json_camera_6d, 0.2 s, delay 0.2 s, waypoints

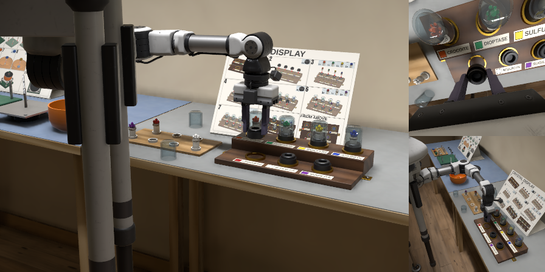R 136 -20 1616, 0 96 30, 86 15 -48, 43. Base. Camera 1355, 0 -96 -29
{"arm": {"position": [0.136, -0.020, 1.616], "rotation": [0.502, -0.257, 0.826, 0.865, 0.147, -0.480], "gripper": 0.043}, "base": [0.000, 0.000, 0.000]}

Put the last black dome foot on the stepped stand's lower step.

{"arm": {"position": [0.139, -0.007, 1.620], "rotation": [0.500, -0.261, 0.825, 0.866, 0.143, -0.480], "gripper": 0.039}, "base": [0.001, 0.000, 0.000]}
